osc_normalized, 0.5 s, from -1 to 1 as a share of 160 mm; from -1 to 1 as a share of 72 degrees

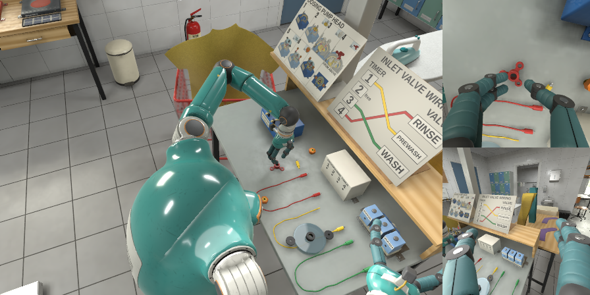R 376 -326 427, 88 47 -7, 48 -88 4, 126, tips 0 -75 146, 12 74 147, -12 74 147. L 407 229 58, -1 0 -100, 99 15 -1, 27, tips 0 22 146, 12 -22 147, -12 -21 146. Base. Camera -79 -435 1050, 21 61 -76, 94 -34 -1

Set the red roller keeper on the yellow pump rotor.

[0.000, 0.000, 0.000, 0.000, 0.000, 0.000, -1.00, 0.000, 0.000, 0.000, 0.000, 0.000, 0.000, 0.000, 0.000, 0.000, -0.016, -0.030, -0.052, 0.001, -0.001, 0.008, 0.57, 0.000, 0.000, 0.000, 0.000, 0.000, 0.000, 0.000, 0.000, 0.000, 0.000, 0.000, 0.000]
